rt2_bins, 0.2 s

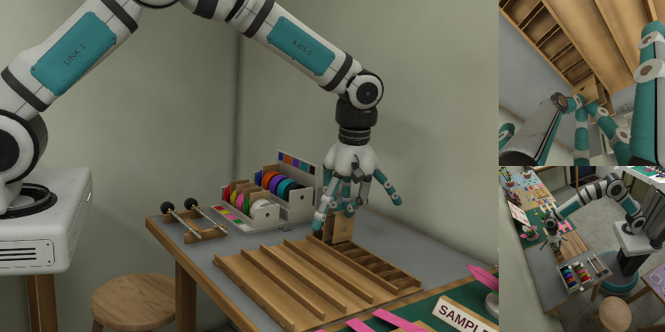R 678 59 94, 4 10 -99, -34 93 8, 1, tips 0 -7 146, 105 -34 136, 6 8 147, -6 7 148, -107 -35 134. Base. Camera 300 -808 448, 19 94 -28, 98 -18 4

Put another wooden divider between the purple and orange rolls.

0 126 129 155 128 128 128 255 128 128 128 126 129 129 128 128 128 128 128 128 131 129 130 128 128 128
